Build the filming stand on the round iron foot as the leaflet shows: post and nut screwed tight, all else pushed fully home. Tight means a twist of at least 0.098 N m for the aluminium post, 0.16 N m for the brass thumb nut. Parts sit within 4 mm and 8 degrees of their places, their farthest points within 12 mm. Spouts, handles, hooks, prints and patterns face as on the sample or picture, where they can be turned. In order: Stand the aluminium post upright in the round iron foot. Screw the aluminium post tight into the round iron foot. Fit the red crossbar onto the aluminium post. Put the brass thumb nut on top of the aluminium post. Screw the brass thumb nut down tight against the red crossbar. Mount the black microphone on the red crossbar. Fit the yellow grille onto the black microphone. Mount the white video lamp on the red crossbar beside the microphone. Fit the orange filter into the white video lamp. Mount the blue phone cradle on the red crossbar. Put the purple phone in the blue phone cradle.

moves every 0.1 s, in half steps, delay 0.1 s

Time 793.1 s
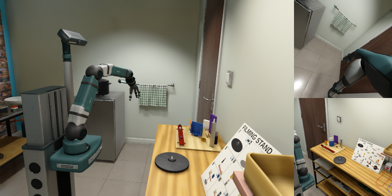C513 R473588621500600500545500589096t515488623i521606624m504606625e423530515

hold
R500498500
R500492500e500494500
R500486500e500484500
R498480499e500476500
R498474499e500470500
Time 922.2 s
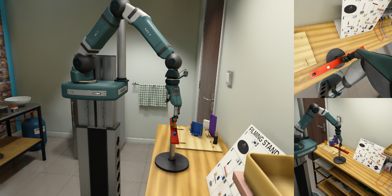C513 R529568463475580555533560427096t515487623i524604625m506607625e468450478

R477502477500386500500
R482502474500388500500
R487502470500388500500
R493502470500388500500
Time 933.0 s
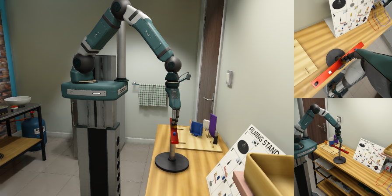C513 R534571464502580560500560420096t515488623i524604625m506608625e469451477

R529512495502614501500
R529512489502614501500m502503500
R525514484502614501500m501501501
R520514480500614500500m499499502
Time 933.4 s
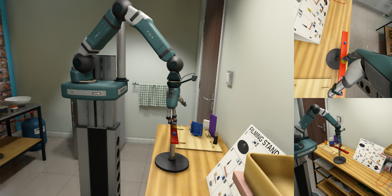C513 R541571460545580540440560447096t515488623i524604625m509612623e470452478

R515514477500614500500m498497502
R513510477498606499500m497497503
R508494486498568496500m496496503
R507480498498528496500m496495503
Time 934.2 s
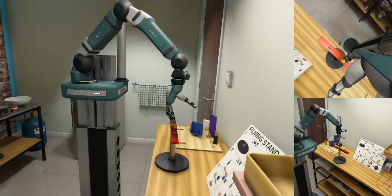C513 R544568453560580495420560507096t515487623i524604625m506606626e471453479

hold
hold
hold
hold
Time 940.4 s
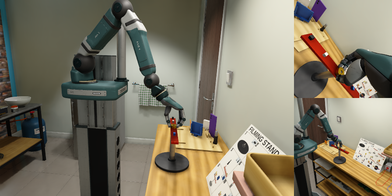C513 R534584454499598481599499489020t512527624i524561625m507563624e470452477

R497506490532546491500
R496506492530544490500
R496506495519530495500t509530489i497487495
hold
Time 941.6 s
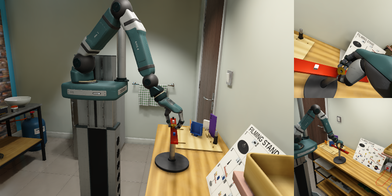C513 R534584454507599511584500446019t512527623i525560625m506562624e469452475

R498504499503504500500
Rt512529489i495484493
hold
R498506496501504498500
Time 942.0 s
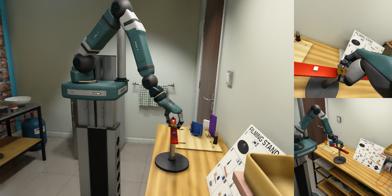C513 R534584454509599513582500443019t512528623i525560625m506562624e469452475

R496506495508514493500t513530489
R494506495514524491500
R496506495513520493500
Rt514530489m500485495
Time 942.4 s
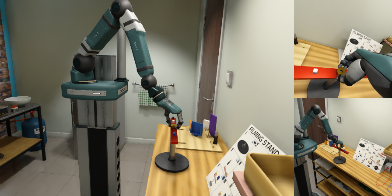C513 R534584454514598516578499437019t511527623i524560625m505562624e469453474

hold
R497506498
R497506498503504500500t515530488m500486495
R495506496508514493500
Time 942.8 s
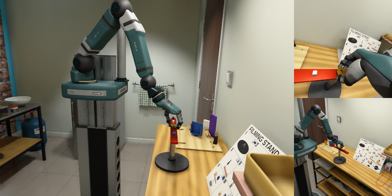C513 R534584454516597518576499435019t512527624i524560625m506562624e469453474

R494506495514524488500
R495506496512518491500t514531488i496483492m499487496
hold
hold
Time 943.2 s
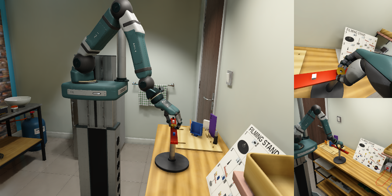C513 R534584453523595521569499428020t513527624i524561625m507562623e470453474

R497504498503504500500t512524492i497486494m499490497
R495502496t504508498i499495498m500496499
Rt500499500i500501500m500501500
R497500498t500497500i500503500m500503500
R497492498t501495500i499505500m500505501
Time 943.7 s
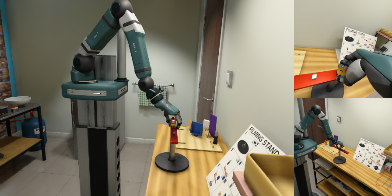C513 R534584453524595521569499427022t512525624i525562626m506563623e470453473

R498480499t502488500i500516499m500515501
R500466500t502491500i499515499m500512501
R500462500t502496501i500509500m500507501
R500474500
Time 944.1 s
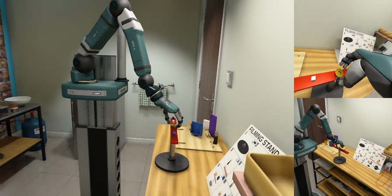C513 R534580453524595522568500427045t514516624i524576625m506576624e467450475

R500490500i500499500
hold
hold
hold
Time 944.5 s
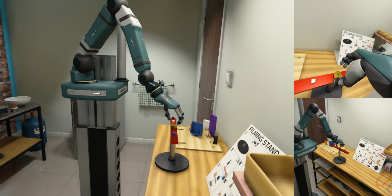C513 R534576453524595522568500427046t515516625i524577625m506577625e464448476

Rt500497500i499504501m500496498
Rt500489501i497514502m499480487
Rt500479500i495521501m499472472
Rt500477498i493520498m500474459
Rt500483497i494514496m501487465
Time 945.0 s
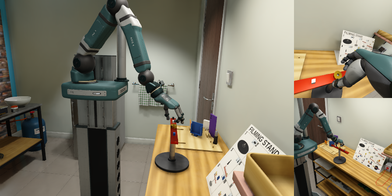C513 R534576453524595522568500427055t515505626i521592627m505557610e464448476

Rm501498483
Ri499505498m500498493
Rm500499496
R502500501t500506501i499498500m500499497
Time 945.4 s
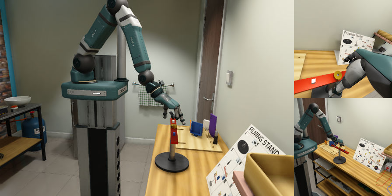C513 R534576453524595522568500427070t515488623i515602625m506544577e464448476

R527500511500496500500t500517501i499489500
R561502522499490502500t500516501i500490500
R590502534499484502500t500513500i500493499
R607502544497480500500t500513500i500492499
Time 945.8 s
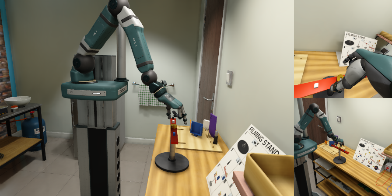C513 R542577456522595523572500430048t515504624i515590626m506543575e469451477

R610502554497480500500t500514500i500489500
R608502560499480502500i500488500
R607502564497480500500t500503500i500495500
R605502570497480500500t500501500i500495500
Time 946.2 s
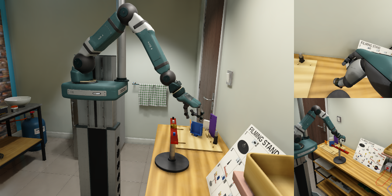C513 R562577466518595524580500440030t515517624i515580625m506543575e477458481

R601502575497480500500t500502500
R598502580498482499500t500502500i500495500m500500499
R594502584498482499500t500501500i500499500m500501500
R590502586497482500500
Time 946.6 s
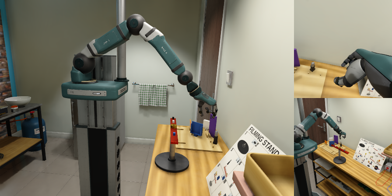C513 R587578483513596525589500454025t515519624i515574625m506543574e489471489

R586512588497482500500
R580526586498484499500
R559560568498488499500
R534594544m500499500
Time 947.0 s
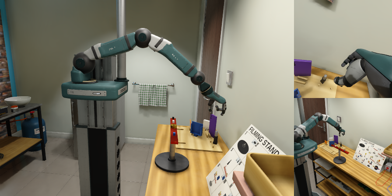C513 R604582501508597524594501466026t515519624i515575625m506544574e497489497

R514604521501498498500
R504592505
R498558499500500497500
R498524499
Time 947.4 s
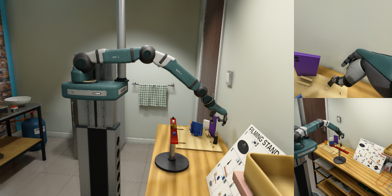C513 R607600505508597525595501468025t515519624i515575625m506543574e500503498

hold
hold
R498528499t500503500i500496500
R498552499t500505500i500495500
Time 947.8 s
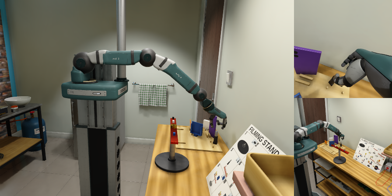C513 R607604505509597525595500468025t515519624i515575625m506543574e500508498

R498550499i500495500
R500530500t500504500i500495500
R498514499t500504500
R498504499i500496499m500500499
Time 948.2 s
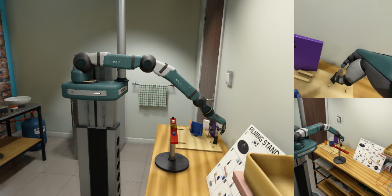C513 R607613505508597525595500468017t515524624i515569626m506543574e501514498

Ri500499500m500501500
Rt500503499i500496499
Rt500501500i500501500
Ri500501500
hold
Rt500499500
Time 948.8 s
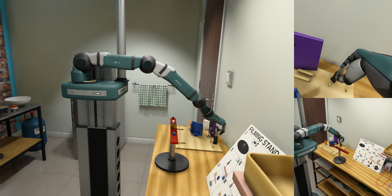C513 R607613505509597525595500468013t515527624i516567625m506544574e501515498

Rt500505500i500496500
hold
Ri500496500
Rt500504500i500496500
Rt500504500i500496500
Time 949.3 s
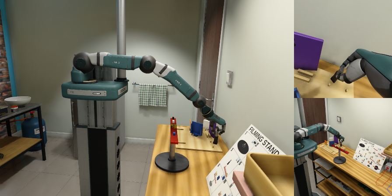C513 R607613505509597525595500468007t515532624i516563625m506544574e501514498

Rt500504500i500496500
Rt500502499i500498499
Rt501506498i501494498m500500498
Rt501510497i502491497m500500497
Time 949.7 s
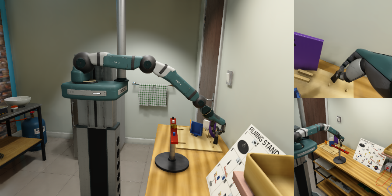C513 R607613505509597525595500468004t515533625i515561626m506544574e501514498

Rt501510497m500500497
Ri501490497m500500497
Rm500500497
R500498500m500500497
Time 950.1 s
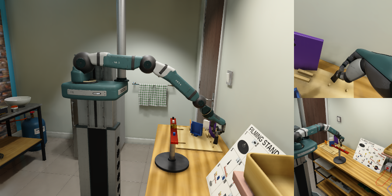C513 R607613505508597525595500468003t515535624i516561625m506544571e501515498

R500488500m500500497
R500474500
R499458502t501510497m500500497
R499440502
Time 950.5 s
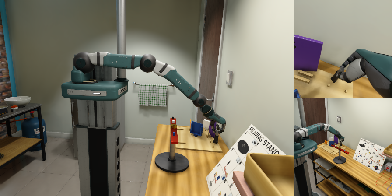C513 R607611505509597525595500468003t515534624i516560625m506544567e501512498

R500414500m500500497
R498390499
R498378499
R500376500
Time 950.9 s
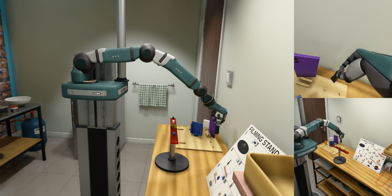C513 R607593505509597525595500468003t515534624i516560625m507545564e499497498

R501374498
R500378490
R500398457500506500500
R502422421500512500500
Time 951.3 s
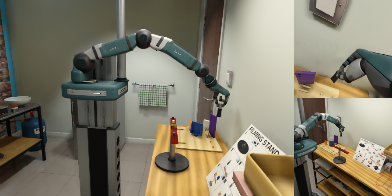C513 R607567504509597524595500467003t515534624i516560625m507544564e494481497

R502456396502516501500
R500482382500518500500
R495498375500518500500
R489502373500518500500
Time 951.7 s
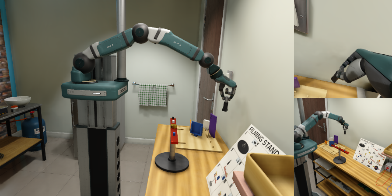C513 R607556484511597524590500457003t515534624i516560625m507544564e491476489

R484502372500518500500
R480502371500518500500
R476502373500518500500
R470502374500518500500
